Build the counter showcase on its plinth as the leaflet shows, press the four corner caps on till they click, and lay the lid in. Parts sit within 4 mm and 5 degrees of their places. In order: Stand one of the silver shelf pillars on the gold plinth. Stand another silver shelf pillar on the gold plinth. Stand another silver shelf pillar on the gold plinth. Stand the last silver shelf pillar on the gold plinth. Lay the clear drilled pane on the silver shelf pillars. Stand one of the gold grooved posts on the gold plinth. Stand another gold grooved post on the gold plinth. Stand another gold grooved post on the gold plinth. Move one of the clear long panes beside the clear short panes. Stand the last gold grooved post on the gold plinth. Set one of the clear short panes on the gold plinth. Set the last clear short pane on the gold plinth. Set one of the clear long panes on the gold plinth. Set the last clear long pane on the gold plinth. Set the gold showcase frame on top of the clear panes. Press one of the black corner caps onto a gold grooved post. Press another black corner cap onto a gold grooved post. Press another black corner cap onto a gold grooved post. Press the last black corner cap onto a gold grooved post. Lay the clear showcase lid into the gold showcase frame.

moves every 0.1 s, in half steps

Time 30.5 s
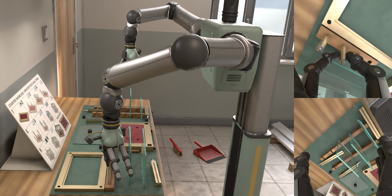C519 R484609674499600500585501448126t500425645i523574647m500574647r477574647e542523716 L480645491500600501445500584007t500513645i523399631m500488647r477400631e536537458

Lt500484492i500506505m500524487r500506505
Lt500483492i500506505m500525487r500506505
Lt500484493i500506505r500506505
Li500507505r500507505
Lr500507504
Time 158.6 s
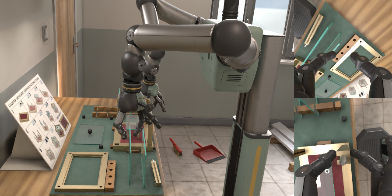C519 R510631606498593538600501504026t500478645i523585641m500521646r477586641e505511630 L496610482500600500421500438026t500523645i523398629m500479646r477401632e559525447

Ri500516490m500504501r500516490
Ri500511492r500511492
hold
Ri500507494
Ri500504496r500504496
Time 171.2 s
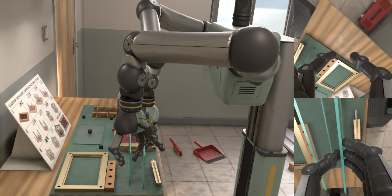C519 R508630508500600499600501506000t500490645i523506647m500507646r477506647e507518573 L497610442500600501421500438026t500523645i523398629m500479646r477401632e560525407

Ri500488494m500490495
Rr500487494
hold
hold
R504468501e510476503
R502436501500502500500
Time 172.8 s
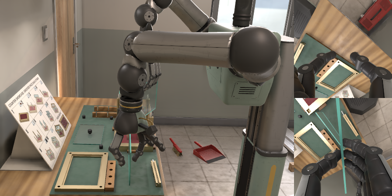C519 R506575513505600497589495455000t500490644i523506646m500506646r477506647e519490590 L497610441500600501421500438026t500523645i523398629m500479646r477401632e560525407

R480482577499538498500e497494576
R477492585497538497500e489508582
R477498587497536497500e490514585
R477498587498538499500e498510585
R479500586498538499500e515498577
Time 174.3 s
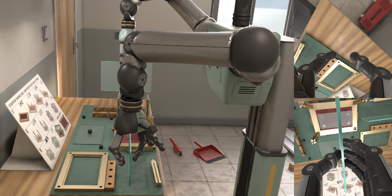C519 R485573583500599484501484401000t500490644i523506646m500506646r477506647e533498653 L497610442500600501421500438026t500523645i523398629m500479646r477401632e560525407

R478498583498538501500e528524546
R479498586497536503500t500520489i500487494m500491496r500486493e536514542
R479498586499538504500e537506536
R479498586499538502500e532512532
R480498584498538501500e525520530
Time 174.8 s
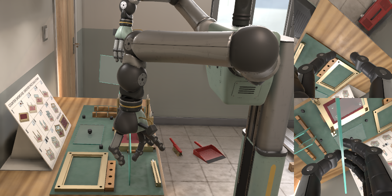C519 R478573606493598483467481408000t500490644i523506646m500506646r477506647e542502665 L497610442500600500421500438026t500523645i523398629m500479646r477401632e560525407

R477498585498538501500e523522529
R477498585498538501500e522520525
R478498583497536503500
R480498584499536504500
R480498584499538502500
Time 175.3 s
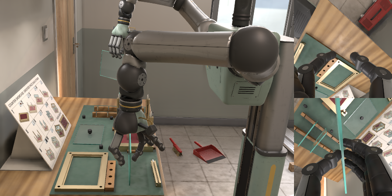C519 R471573629485597483437477426000t500490644i523506646m500506646r477506647e549509673 L497610442500600500421500438026t500523645i523398629m500479646r477401632e560525407

R478498581498538501500
R480508575497536503500e509514511
R482522568499538504500e506524514
R487546550499538504500
R494574534499536504500
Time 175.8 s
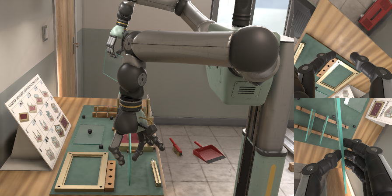C519 R465579649477597487415474454000t500490644i523506647m500506646r477506647e552517678 L497609442500600500421500438026t500523645i523398629m500479646r477401632e560525407

R498592514501534504500
R502604501501532502500
R503600497499528504500
R505596497499528504500e497554512
R505584497499524504500e495550509
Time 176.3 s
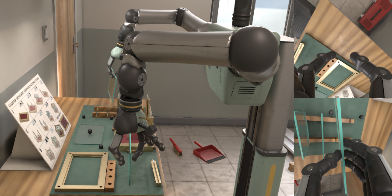C519 R464606651472596494406472481000t500490644i523506647m500507646r477506647e552530682 L497610442500600500421500438026t500523645i523398629m500479646r477401632e560525407

R505572497499520504500e493538504
R503552497499516502500e493526502
R504538499499512502500
R502522499499506502500
R502512499499504502500
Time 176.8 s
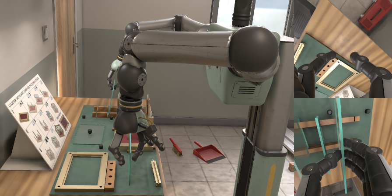C519 R465621651470595498405470494000t500490644i523506647m500507646r477506647e552538683 L497610442500600500421500438026t500523645i523398629m500479646r477401632e560525407

hold
hold
hold
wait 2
R503496497
hold
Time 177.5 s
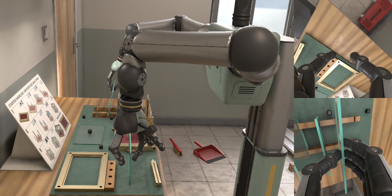C519 R465621650470595498405470495000t500490644i523506647m500507646r477506647e552538683 L497610442500600500421500438026t500523645i523398629m500479646r477401632e560525407

hold
R502498499
hold
R502500499
R502506499500498506500
R501512498500498513500
R502512499501498511500
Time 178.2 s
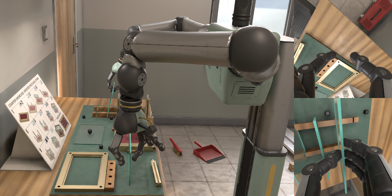C519 R464624650465594498407465494000t500490644i523506647m500507646r477506647e554540684 L497610442500600500421500438026t500523645i523398629m500479646r477401632e560525407

R504506499
hold
hold
R500498500
hold
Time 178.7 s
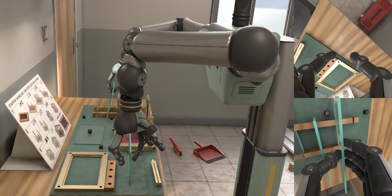C519 R464625650464593498407464493000t500491644i523506647m500507646r477506647e554540685 L497610442500600500421500438026t500523645i523398629m500479646r477401632e560525407

R502496501499500498500
R502496501500500485500
R498496499502500471500
R496498499502500463500
R496498499502500465500t500519490i500486493r500485492
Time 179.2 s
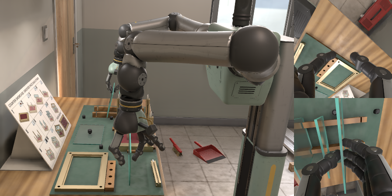C519 R464625650485599498401484493000t500490644i523506647m500506646r477506647e543535679 L497610442500600500421500438026t500523645i523398629m500479646r477401632e560525407

R499496498502500478500
hold
hold
hold
R502496501501502498500
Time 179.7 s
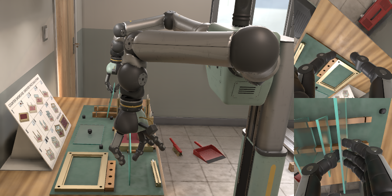C519 R464624650491600499401491493000t500489645i523506646m500506646r477505646e537533675 L497609442500600500421500438026t500523645i523398629m500479646r477401632e560525407

R498498499
R492498500500500500500
R490496499499500504500
R488496499500500508500
R486498498499500510500
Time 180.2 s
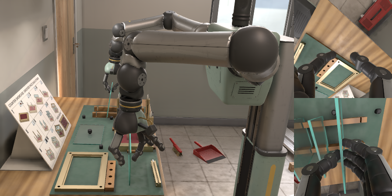C519 R461624650488599499401488493000t500490645i523506646m500506646r477505646e536533675 L497610442500600500421500438026t500523645i523398629m500479646r477401632e560525407

R484498499
R485498500
R490498497
R499498498
R502498499501500502500
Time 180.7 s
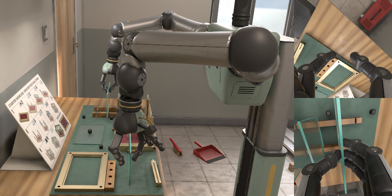C519 R458625650486599499401486493000t500490644i523506646m500506646r477505646e535533674 L497610442500600500421500438026t500523645i523398629m500479646r477401632e560525407

hold
hold
R502508499
R502518499
R502520499
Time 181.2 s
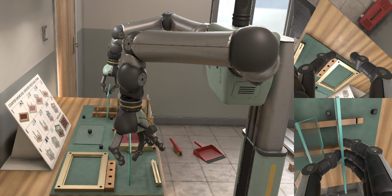C519 R458628649486599499401486493000t500490644i523506646m500506646r477505646e535534674 L497610442500600500421500438026t500523645i523398629m500479646r477401632e560525407

R501514498500500500500
hold
hold
hold
hold
R502500501t500511495i500493497m500496498r500493497
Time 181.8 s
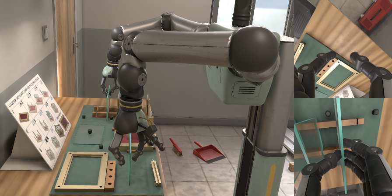C519 R458629649486599499401486493000t500490644i523506646m500506646r477505646e534535674 L497610442500600500421500438026t500523645i523398629m500479646r477401632e560525407

Rt500499500i500499500m500499500r500499500
Ri500501500m500501500r500501500
Rt500499500
Ri500501500m500501500r500501500
Rt500499500m500501500
Rt500495500i500505500m500506500r500505500
Rt500492500i500510499m500508500r500511499
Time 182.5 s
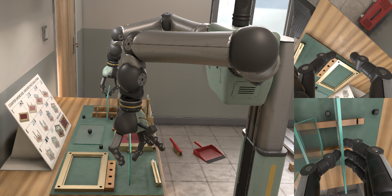C519 R458629649486599499401486493005t500487645i523509647m500509646r477508647e534535674 L497610442500600500421500438026t500523645i523398629m500479646r477401632e560525407

Ri500508499r500509499
Rt500496500i500505500r500505500
Rt500499500
Rt500501500
hold
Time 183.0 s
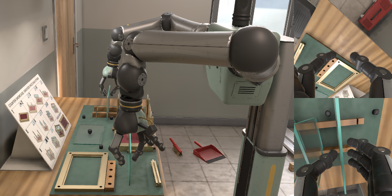C519 R458629649486599499401486493017t500481645i523517646m500516646r477517647e534535674 L497610442500600500421500438026t500523645i523398629m500479646r477401632e560525407

hold
hold
hold
R502480499
R502464499
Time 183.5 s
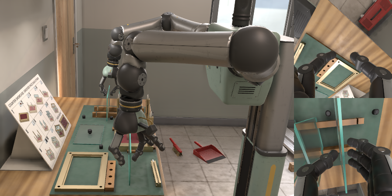C519 R458628649486599499401486493017t500482645i523517646m500516646r477516647e535535674 L497610442500600500421500438026t500523645i523398629m500479646r477401632e560525407

R502460499
R502462501
R502468501
R502476501
R502486499
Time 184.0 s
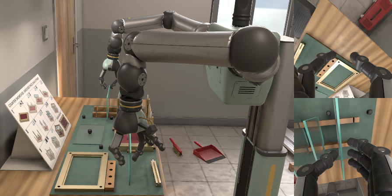C519 R458619649486599499401486493017t500482645i523517646m500516646r477516647e536532674 L497610442500600500421500438026t500523645i523398629m500479646r477401632e560525407

hold
hold
hold
R502498501t500497501i500504502m500503501r500505502
Rt500483505i500519504m500517505r500518504
Rt500466506i500549503m500537505r500549502
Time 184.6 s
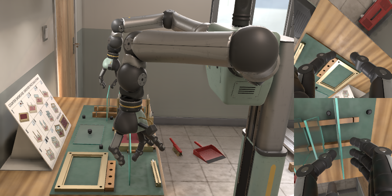C519 R458618649486599499401486493033t500475647i523527650m500525649r477526650e536532674 L497610442500600500421500438026t500523645i523398629m500479646r477401632e560525407

Rt500452501i500568490m500549500r500568490
Rt500456496i500559484m500543495r500560484
Rt500469494i500536484
Rm500512497r500516490
Ri500511492m500504499r500511492
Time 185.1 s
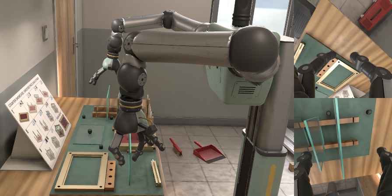C519 R458618649486599499401486493126t500427646i523594636m500574647r477594636e536532674 L497610442500600500421500438026t500523645i523398629m500479646r477401632e560525407

Ri500509493r500508494
R502492499500494500500t500502499m500496500r500507495
R504482499500484500500t500506500m500492500r500504497
R504470499500476500500t500509500m500490500e499484496
R505462497498468499500t500510500m500489500e501480496
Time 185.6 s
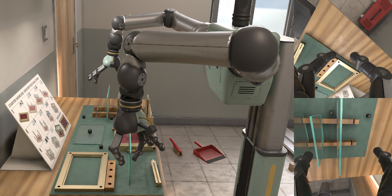C519 R458614649486599497403486480115t500433645i523602630m500565647r477603629e537530674 L497610442500600500421500438026t500523645i523398629m500479646r477401632e560525407

R510464488498464499500t500509500m500489500e501482496
R515472475500462500500t500508500m500489500
R520478460502462499500t500506500m500489500
R527486443501464498500t500506500m500489500
R532494432501464498500t500506499m500489499
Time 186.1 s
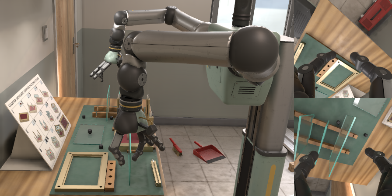C519 R463608638489599493416487447088t500443646i523602630m500548647r477603629e537527674 L497610442500600500421500438026t500523645i523398629m500479646r477401632e560525407

R535498429502462499500t500507499m500489500
R534498427502462501500t500508499m500489500
R534498427500462500500t500509499m500488500e484488485
R536500427501462498500t500509500m500488500e482482482
R536498425501462498500t500510500m500488500
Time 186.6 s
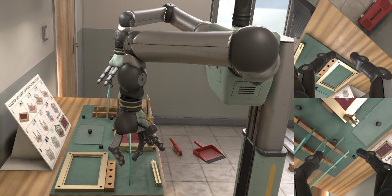C519 R472608618492599492441489420060t500454645i523602630m500532647r477603629e535524671 L497610442500600500421500438026t500523645i523398629m500479646r477401632e560525407

R534498425501464498500t500509500m500488500
R534500427501464498500t500509500m500495500
R534500427501462498500t500510500m500495500
R533498428501462498500t500511500m500497500e468482466
R536498427500462500500t500512500e468480459
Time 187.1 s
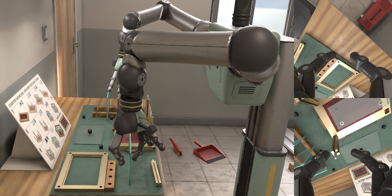C519 R481608598497600491473490404038t500467645i523602630m500522647r477603629e527520663 L497610442500600500421500438026t500523645i523398629m500479646r477401632e560525407

R536498427500464500500t500512500
R534498427500462500500t500505499i500499501m500491498r500499501
R534498427502462501500t500501500i500501499m500499500r500499500
R534500427502462499500t500502500m500501500
R534500427500464500500t500503499i500500499m500498499e465482440
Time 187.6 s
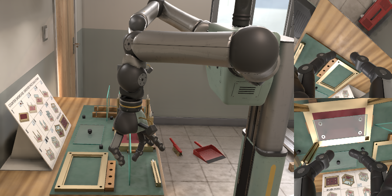C519 R491608577500600492508492401027t500474645i523602629m500519646r477599632e518516650 L497610442500600500421500438026t500523645i523398629m500479646r477401632e560525407

R534498427500464500500t500510497i500496503m500487495r500499500
R535498429502462501500t500502500i500501500m500502500r500504496
R535498429501462502500
R533498428499464502500m500509503
R534498427500462500500t500499501e478488427
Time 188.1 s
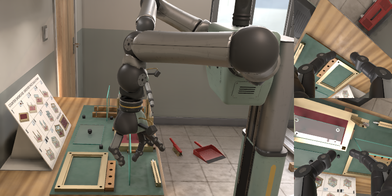C519 R500608556501600494543494410025t500478644i523603629m500520646r477598633e510512632 L497610442500600500421500438026t500523645i523398629m500479646r477401632e560525407

R533500428502462501500e481486422
R533498428501464502500e485488423
R535498429499464502500e487492423
R535498429500462500500e492490421
R533498428500462500500e496492420
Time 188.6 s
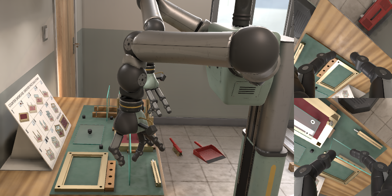C519 R509608536502600496572496431026t500477645i523603629m500521647r477598633e506508610 L497610442500600500421500438026t500523645i523398629m500479646r477401632e560525407

R533500428501462502500e499496418
R535500429501462502500e504498416
R532504432499464502500e506500423
R531512438499464502500
R524530453502462501500
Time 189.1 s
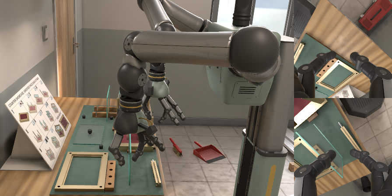C519 R518611517501600498592498461026t500477645i523603629m500521647r477598633e507507588 L497610441500600500421500438026t500523645i523398629m500479646r477401632e560525407

R518552468502462501500
R509572482499464502500
R504590495499464502500
R501592502498464501500e492546469
R503584505497468503500
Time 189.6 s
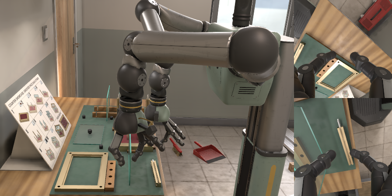C519 R519633513501600499600499494026t500477645i523603629m500521647r477598633e506518576 L497610442500600500421500438026t500523645i523398629m500479646r477401632e560525407

R503570503499474504500
R503556503499478502500
R501540502500484500500
R501526502500490500500
R501516502499494502500
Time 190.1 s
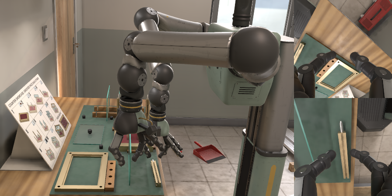C519 R519645514500600500599500510026t500477645i523603629m500521647r477598633e505526571 L497610442500600501421500438026t500523645i523398629m500479646r477401632e560525407

hold
hold
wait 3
R503500505
hold
hold
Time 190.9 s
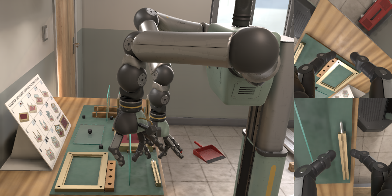C519 R519646514499600499599501511026t500477645i523603629m500521647r477598633e505527571 L497610442500600500421500438026t500523645i523398629m500479646r477401632e560525407

R501498502
hold
R501500502
R501514502e493522502
R502528501e489544503
R501536502e489548501
R503538503e491544502
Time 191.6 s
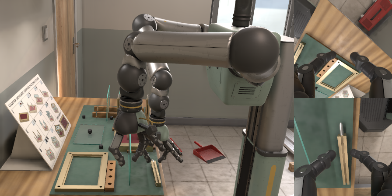C519 R519651514499600499599501511026t500477645i523603629m500521647r477598633e503534571 L497610442500600501421500438026t500523645i523398629m500479646r477401632e560525407

R504530501e493538502
R504520501e495534503
R502508501
R501502502
hold
Rt500501500m500498500
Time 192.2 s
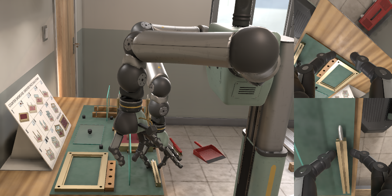C519 R519656514499600499599501511026t500477645i523603629m500521647r477598633e502540572 L497610442500600501421500438026t500523645i523398629m500479646r477401632e560525407

Rt500505500m500495500
hold
Rt500505500m500495500
Rt500505500m500495500
Rt500505500m500495500
Rt500502499m500497499
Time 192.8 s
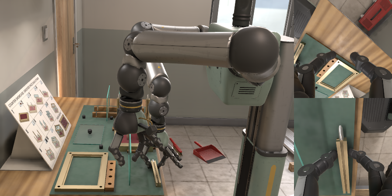C519 R519656514499600499599501511015t500483645i523603629m500515647r477598633e502540572 L497610442500600501421500438026t500523645i523398629m500479646r477401632e560525407

Rt500504498i500496504m500492497r500502498
Rt500505498i500494505m500491496r500499501
Rt500507498i500494505m500490496r500496503
Ri500494505r500496503
Ri500494505r500496503
